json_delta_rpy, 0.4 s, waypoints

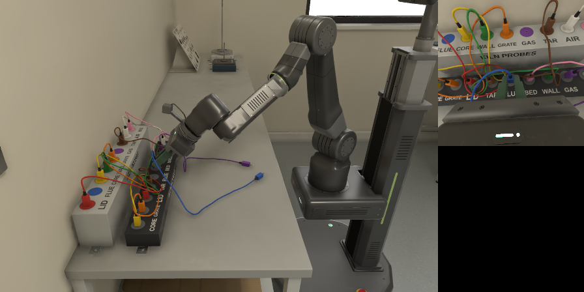R 664 242 91, 70 -1 -71, -1 -100 1, 13. Base. Camera 494 1053 567, -1 -89 -46, -100 1 0

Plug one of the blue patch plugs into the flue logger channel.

{"arm": {"position": {"x": 9.6, "y": 0.5, "z": -11.9}, "rotation": {"roll": 0.7, "pitch": -0.6, "yaw": -0.2}, "grip": 0.00}, "base": {"forward": 0.1, "left": 0.0, "turn_left": 0.0}}
